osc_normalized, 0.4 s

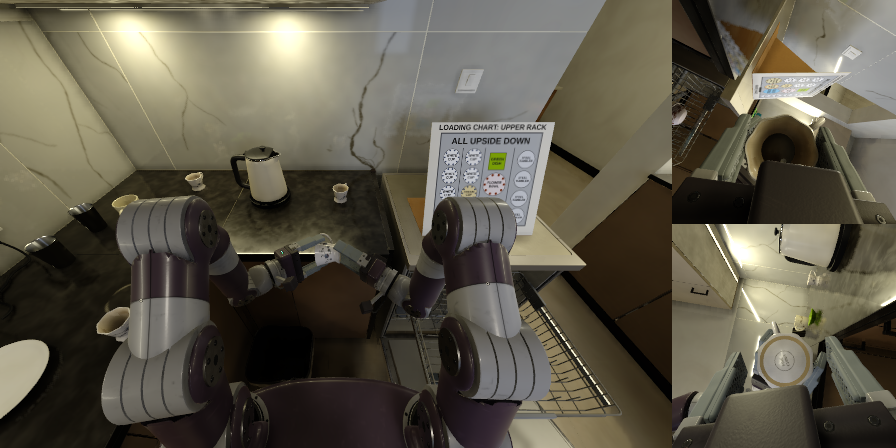R 420 -15 988, 58 81 9, 32 -12 -94, 86. L 436 44 978, 58 -81 -8, 27 10 96, 70. Base. Head 0 43. Camera 25 1 1467, 73 0 -68, 0 -100 0

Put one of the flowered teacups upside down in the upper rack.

[0.027, 0.042, 0.004, 0.000, 0.000, 0.000, -0.83, 0.000, 0.000, 0.000, 0.000, 0.000, 0.000, -0.27, 0.000, 0.000, 0.000, 0.000, 0.000]
